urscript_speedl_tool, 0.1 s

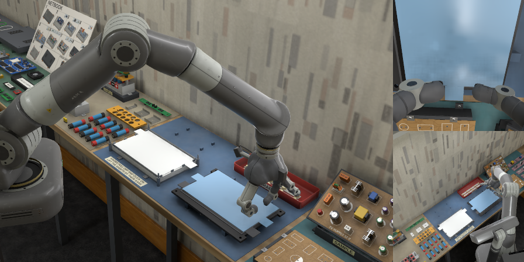R 202 837 1040, 0 100 0, 74 0 68, 32, tips 0 -29 158, 30 125 156, 0 27 160, -30 122 160. Base. Camera 899, 2 50 86, 100 -3 0

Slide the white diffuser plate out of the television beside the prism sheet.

speedl(in_tool([0.242, 0.027, -0.010, 0.00, 0.00, 0.00]), a=5)
rq_move(200)
set_thumb([0.000, 0.000, 0.000])
set_index([0.000, 0.000, 0.000])
set_middle([0.000, 0.000, 0.000])
set_ring([0.000, 0.000, 0.000])
set_base([0.000, 0.000, 0.00])
